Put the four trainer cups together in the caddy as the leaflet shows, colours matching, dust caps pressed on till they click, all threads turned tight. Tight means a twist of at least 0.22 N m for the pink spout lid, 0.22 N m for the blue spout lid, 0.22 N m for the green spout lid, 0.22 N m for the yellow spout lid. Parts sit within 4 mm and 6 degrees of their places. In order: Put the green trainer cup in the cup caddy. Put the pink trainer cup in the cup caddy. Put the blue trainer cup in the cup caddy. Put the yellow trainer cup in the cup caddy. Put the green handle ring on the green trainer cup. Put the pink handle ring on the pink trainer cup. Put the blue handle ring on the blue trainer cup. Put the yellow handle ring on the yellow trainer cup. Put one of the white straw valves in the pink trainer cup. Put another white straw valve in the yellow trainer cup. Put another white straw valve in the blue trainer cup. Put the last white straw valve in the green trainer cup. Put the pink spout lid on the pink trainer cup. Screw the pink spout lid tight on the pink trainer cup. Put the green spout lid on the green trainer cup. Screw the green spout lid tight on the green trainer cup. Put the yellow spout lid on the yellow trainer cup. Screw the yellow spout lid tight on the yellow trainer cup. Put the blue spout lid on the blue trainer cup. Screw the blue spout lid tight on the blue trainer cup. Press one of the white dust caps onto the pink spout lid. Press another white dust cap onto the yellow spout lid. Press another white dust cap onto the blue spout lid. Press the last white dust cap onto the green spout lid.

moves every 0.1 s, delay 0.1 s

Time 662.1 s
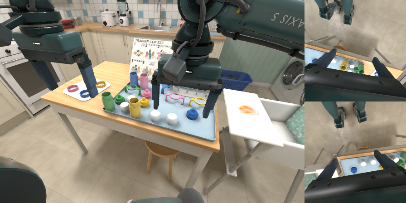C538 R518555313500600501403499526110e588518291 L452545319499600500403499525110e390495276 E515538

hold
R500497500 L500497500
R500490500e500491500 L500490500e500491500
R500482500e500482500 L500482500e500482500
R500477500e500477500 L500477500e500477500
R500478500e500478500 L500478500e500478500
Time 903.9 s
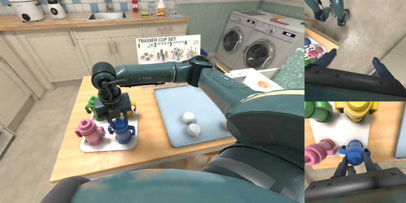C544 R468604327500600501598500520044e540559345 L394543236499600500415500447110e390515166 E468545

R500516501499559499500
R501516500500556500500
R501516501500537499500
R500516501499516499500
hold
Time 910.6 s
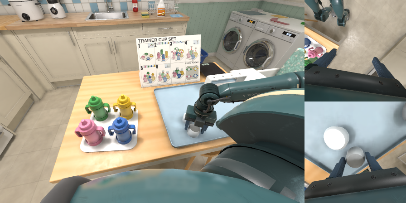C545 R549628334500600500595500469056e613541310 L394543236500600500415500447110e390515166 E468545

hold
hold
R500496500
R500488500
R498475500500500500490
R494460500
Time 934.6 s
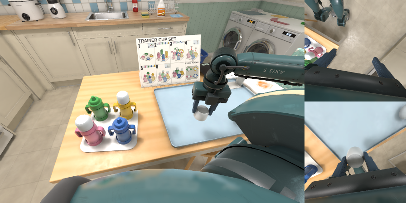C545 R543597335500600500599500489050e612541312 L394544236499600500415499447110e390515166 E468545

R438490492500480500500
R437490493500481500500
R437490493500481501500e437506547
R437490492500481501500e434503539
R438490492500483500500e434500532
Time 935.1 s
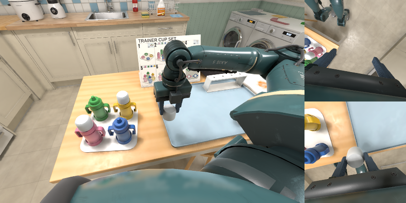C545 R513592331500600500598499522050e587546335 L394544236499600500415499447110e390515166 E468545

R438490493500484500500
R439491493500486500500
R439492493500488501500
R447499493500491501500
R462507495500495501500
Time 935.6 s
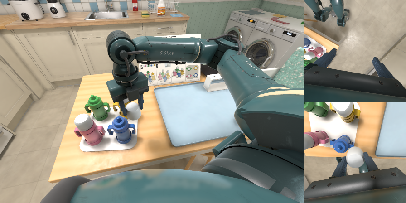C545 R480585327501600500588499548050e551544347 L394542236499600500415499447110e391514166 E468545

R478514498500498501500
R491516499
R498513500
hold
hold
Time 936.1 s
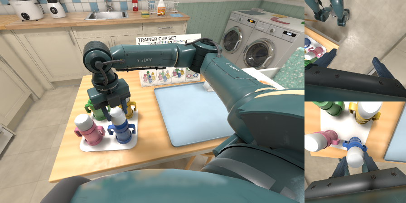C545 R469591325500600500585500552051e540546346 L394542236499600500415499447110e391514166 E468545

hold
R501501500500500500490
hold
R500500500
hold
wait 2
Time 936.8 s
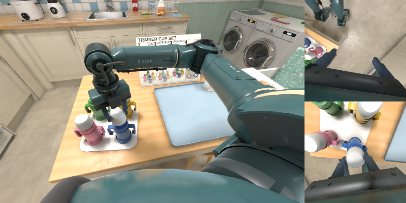C545 R469591325500600500585500552052e540547346 L394542236500600500415500447110e391514166 E468545

hold
R498505502
R497510504
R498512503
R500512501
R500512500501500501500
R500513499
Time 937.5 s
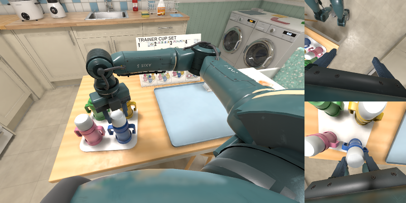C545 R468596327500600500585500552052e540549346 L394542236500600500415500447110e391514166 E468545

R500512499
R500513500
R500514500
hold
hold
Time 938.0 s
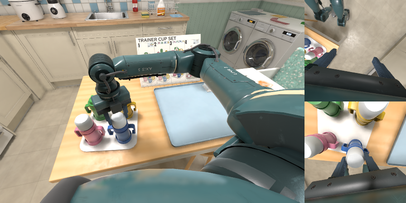C544 R468598327499600501585500552052e540550347 L394542236499600500415500447110e390514166 E468545

R500510500
R500505500
R500501500
R500497500
R500496499
hold
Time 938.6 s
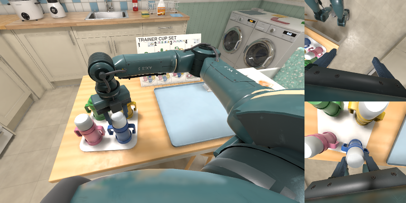C545 R468597326500600500585500552052e540549346 L394542236500600500415500447110e391514166 E468545

hold
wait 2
R500502500
R500504500
R501504500
hold
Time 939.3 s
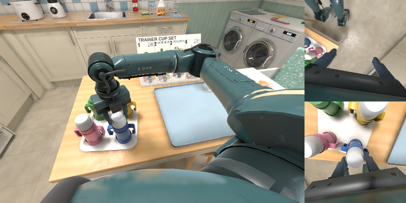C545 R468598326500600500585500552052e540550346 L394542236500600500415500447110e391514166 E468545

hold
R500501500
R500501500500500499520
hold
hold
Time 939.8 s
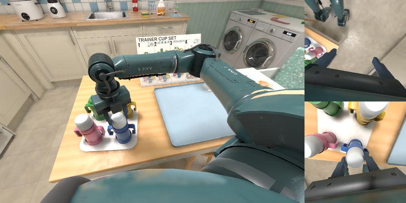C545 R468598326500600501585500552057e540550346 L394542236500600500415500447110e391514166 E468545

hold
hold
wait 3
R500492500
R501484500
R504475501
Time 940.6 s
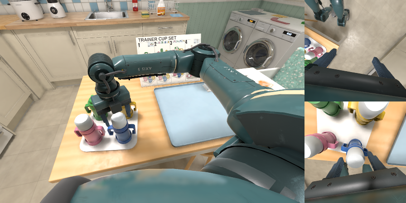C545 R468597326500600501585500552072e540549346 L394542236500600500415500447110e391514166 E468545

R511472502499501500500
R529478505499505500500
R547489507500510500500
R559499508500515500500
R563506508500519500500
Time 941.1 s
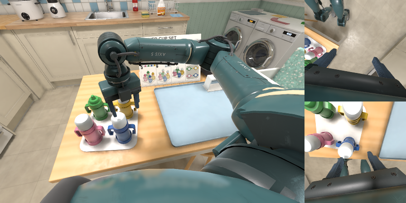C545 R480586328500600500589500546072e552545347 L394542236500600500415500447110e391514166 E468545

R565509508500522499500
R565510509499523499500
R565511509499525499500
R565511509500527499500
R565510509500528499500
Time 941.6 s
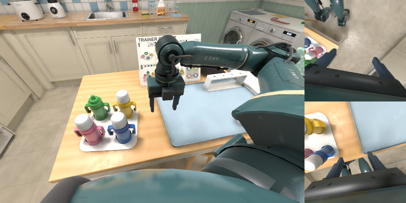C545 R514590333500600500600500507072e589545334 L394542236500600500415500447110e391514166 E468545

R564510509500529500500
R565510509500530500500
R565510509500529500500e536487440
R565510509500528499500
R564510510500528499500
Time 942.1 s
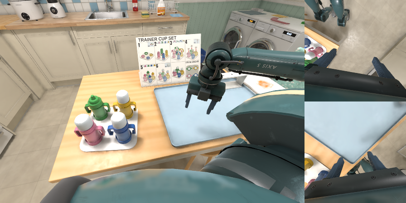C545 R549596338500600500589500455072e616539304 L394542236500600500415500447110e391514166 E468545

R565510510500528499500
R565510510500526500500e509492460
R566510510500524500500e506496467
R564511510500522499500e503497477
R564514509500520499500e502498482
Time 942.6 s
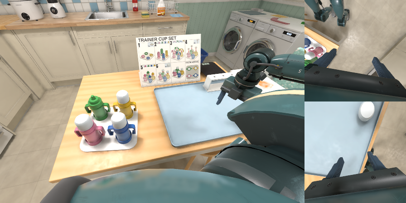C545 R584602344499600500558500418072e623534280 L394542236500600500415500447110e391514166 E468545

R562517509500517499500e501500490
R552522508501511499500
R537527506500506499500
R520525503
R507520502
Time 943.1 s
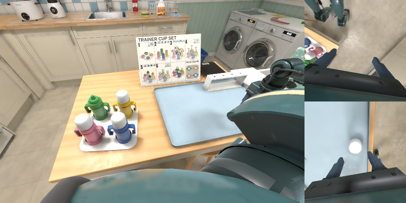C545 R613611347500600499534500406072e624534277 L394542236500600500415500447110e391514166 E468545

R500510501
R499504500
hold
hold
hold
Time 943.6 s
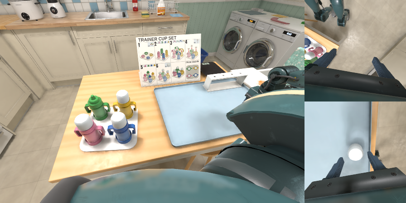C545 R615617348500600499534499406072e623534279 L394542236500600500415500447110e391514166 E468545

R500504500
R501509499
R501515499501500500500
R500519499e500506504
R500517500
R500511501
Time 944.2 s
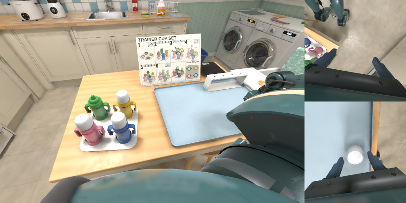C545 R615624347500600500534500406072e623536280 L394542236500600500415500447110e391514166 E468545

R500506500
hold
hold
R500500500
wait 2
R500500500500500500474
hold
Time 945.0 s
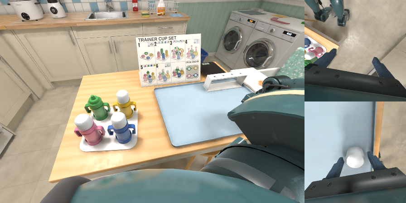C545 R615626347500600500534500406072e623536281 L394542236500600500415500447110e391514166 E468545

hold
hold
hold
hold
R500496500
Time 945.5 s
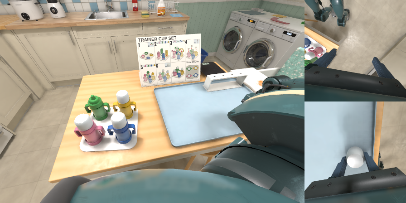C545 R615626347500600500534500406052e623536281 L394542236500600500415500447110e391514166 E468545

R500489500
R495478500
R488466501500500500490
R476459501499499500500e501498491
R461460502499496501500e500499499
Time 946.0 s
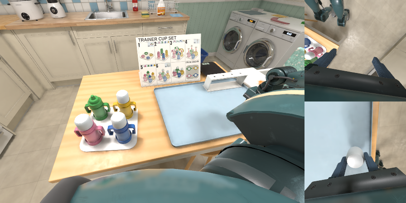C545 R612615348501600501534500406051e623534278 L394542236499600500415499447110e391514166 E468545

R449467503500494501500e499500508
R441474502499493500500e498500517
R439480502499492500500e496504526
R438485502499491500500e495507531
R437488503500490501500
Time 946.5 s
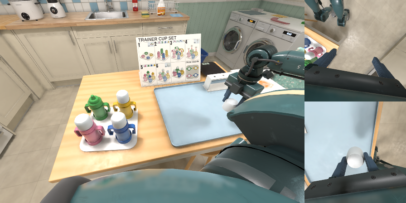C545 R583600349501600500545500411050e623535284 L394542236499600500415499447110e391514166 E468545

R437490503500490501500
R437491503500489500500
R437491503500488500500
R437491503500488500500
R438491503500488501500
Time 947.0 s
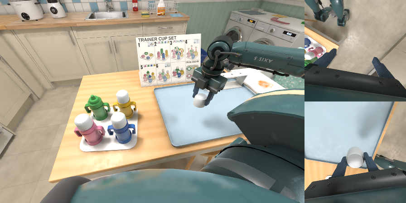C545 R549594350501600500562500422050e614540308 L394542236499600500415499447110e391514166 E468545

R438491503500488501500
R436491503500487500500e452505548
R437491503500487500500e449503542
R436490503500487500500
R438491503500488500500
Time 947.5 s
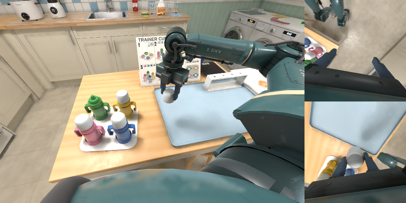C545 R511589352501600499580499440050e584545337 L394542236499600500415499447110e391514166 E468545

R438491503501488501500
R437491503501488501500
R437491503501489501500
R436490503500489500500
R437490504500490501500
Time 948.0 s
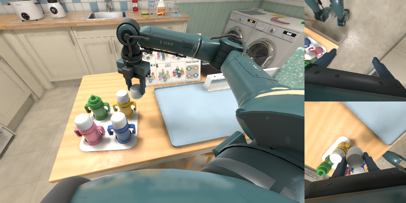C545 R481584353500600500590500456050e558544346 L394542236499600500415499447110e391514166 E468545

R436491504501490501500
R437492504501491501500
R436496504501492501500
R438501504501493501500
R447511504501495501500
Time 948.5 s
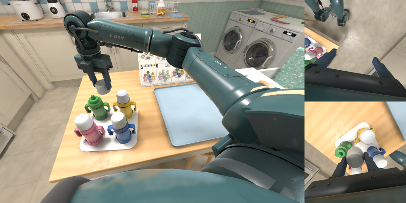C545 R444581354501600499596499474050e516539340 L394542236499600500415499447110e391514166 E468545

R463522503
R479526503501499501500
R492523502
R499515502
R501507502
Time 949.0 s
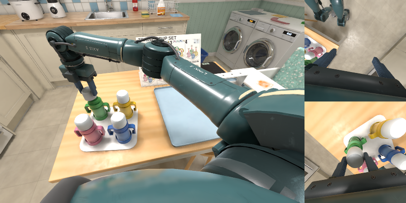C545 R433591355500600500597500476051e505542335 L394542236499600500415499447110e391514166 E468545

hold
hold
R500500500
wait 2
R501504503
R502509505
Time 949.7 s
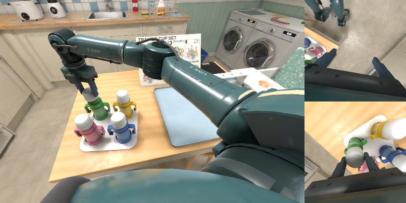C545 R433592355500600500597500476053e505543335 L394542236500600500415500447110e391514166 E468545

R501512504
R500512502
R500512500
R500513500
R500512500
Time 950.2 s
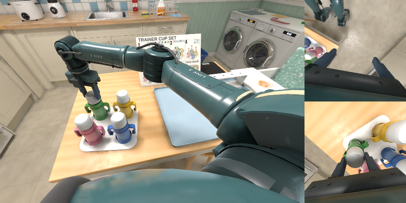C545 R433599357500600500597500476053e505547335 L394542236500600500415500447110e391514166 E468545

R500512500
R500513500
hold
hold
hold
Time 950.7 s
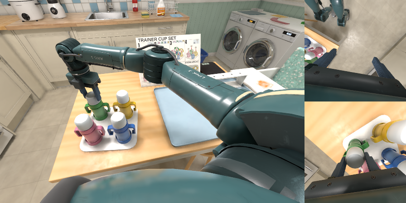C544 R433599357500600500597501476054e505547335 L394542236499600500415500447110e391514166 E468545

R500507500
R500503500
R500500500
R500497500
R500496500
R500496500
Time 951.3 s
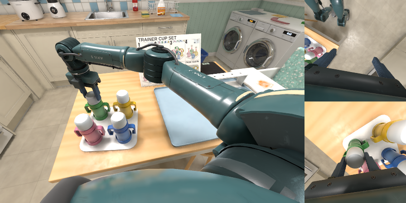C545 R433598357500600500597500476053e505546335 L394542236500600500415500447110e391514166 E468545

hold
hold
hold
R500502500
R500504500
R500504500
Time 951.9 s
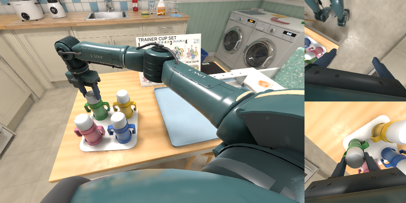C545 R433598357500600500597500476053e505546335 L394542236500600500415500447110e391514166 E468545

hold
hold
R500501500500500500519
hold
hold
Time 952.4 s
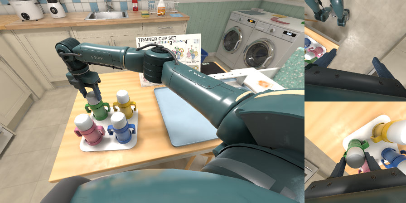C545 R433599357500600500597500476067e505547335 L394542236500600500415500447110e391514166 E468545

hold
hold
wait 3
R500489500
R500477500
R502464498
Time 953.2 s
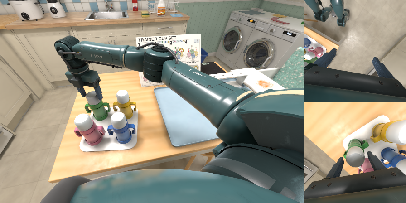C545 R433596357500600500597500476072e505546335 L394542236500600500415500447110e391514166 E468545

R507457494
R519452485
R531456476
R540468470e543484518
R541483469e543485515
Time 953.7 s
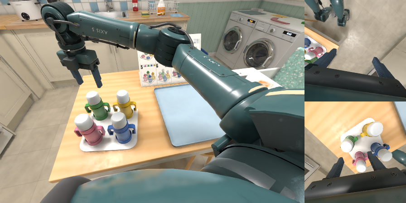C545 R443574349499600501597501476072e514536339 L394542236500600500415500447110e391514166 E468545

R533494475e533491510
R521499484e518492504
R510500492e508492501
R503500497e503494500
R501500499e500496500
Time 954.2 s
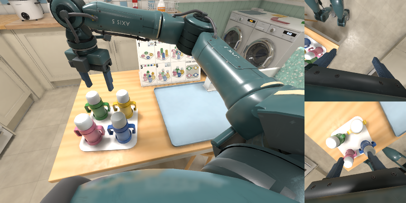C545 R455570340499600501597501476072e529530344 L394542236500600500415500447110e391514166 E468545

hold
hold
hold
hold
hold
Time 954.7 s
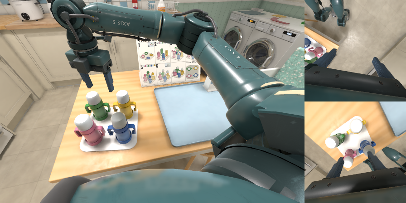C545 R455571340500600500597500476072e529530344 L394542236500600500415500447110e391514166 E468545

hold
hold
hold
hold
hold
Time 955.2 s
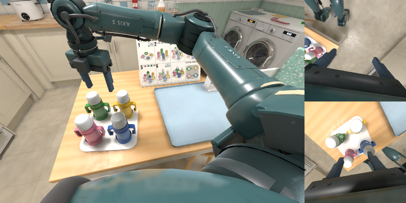C545 R455571340500600500597500476072e529530344 L394542236500600500415500447110e391514166 E468545

done
